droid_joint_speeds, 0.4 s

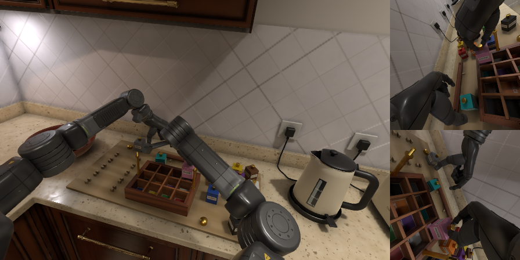R joints 94 22 -70 87 50 -88 26, 606 -83 139, 20 -33 -92, 90 43 4, 2, tips 16 33 124, 17 56 126, 6 45 63, -10 43 56, -22 42 51. L joints 100 5 -73 22 101 -75 -43, 681 64 119, -1 0 -100, -50 86 1, 51, tips 15 -1 124, 16 -90 125, 6 -44 74, -10 -40 67, -21 -39 60. Torso joints 275. Base. Camera 46 -227 588, 85 20 -49, 28 -96 8

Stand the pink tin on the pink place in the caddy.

[-0.05, 0.02, -0.03, 0.07, -0.07, 0.03, 0.05, 1.00, 0.000, 0.000, 0.000, 0.000, 0.000, 0.000, 0.000, 0.000, 0.000, 0.000, 0.000, 0.000, 0.000, 0.000, 0.000, 0.00, 0.00, 0.00, 0.00, 0.00, 0.00, 0.00, 0.75, -0.001, -0.038, 0.000, -0.001, 0.039, 0.000, 0.000, 0.000, 0.000, 0.000, 0.000, 0.000, 0.000, 0.000, 0.000, 0.000, 0.000, 0.000, 0.000]
